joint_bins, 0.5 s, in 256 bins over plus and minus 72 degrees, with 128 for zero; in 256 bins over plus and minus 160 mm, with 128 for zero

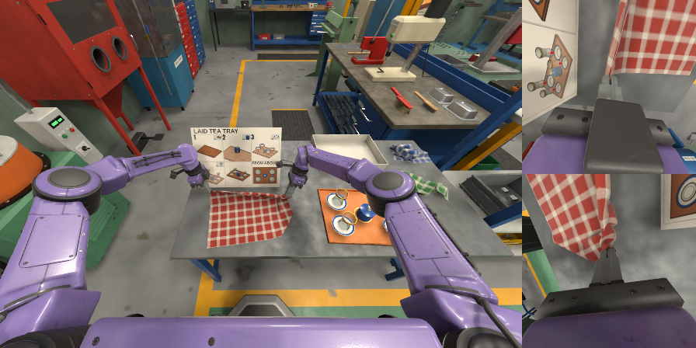R joints 84 15 60 47 106 86 -93, 574 -125 866, -28 26 -92, 96 0 -29, 2. L joints 94 34 53 66 -39 -71 -51, 587 250 881, -7 -18 -98, -100 -1 8, 2. Torso joints 830. Base. Head 0 50. Camera 128 0 1541, 64 0 -77, 0 -100 0

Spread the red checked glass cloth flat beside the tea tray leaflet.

114 106 127 80 128 144 104 5 122 122 129 116 129 131 122 0 128 128 128 128 128 128
